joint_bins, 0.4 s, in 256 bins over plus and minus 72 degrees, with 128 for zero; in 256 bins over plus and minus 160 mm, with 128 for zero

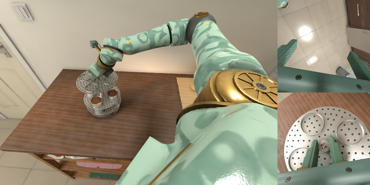R joints 99 68 -109 111 -137 56 35, 538 -334 224, 61 8 -79, 13 -99 0, 23. L joints 135 24 -127 114 159 -113 108, 350 208 328, -19 48 -86, 4 88 48, 110. Torso joints 420. Base. Head -53 46. Camera 89 -65 608, 42 -56 -72, -80 -60 0

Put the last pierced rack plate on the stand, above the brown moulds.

121 127 128 126 123 122 134 1 128 128 128 128 128 128 128 255 128 128 128 128 128 128
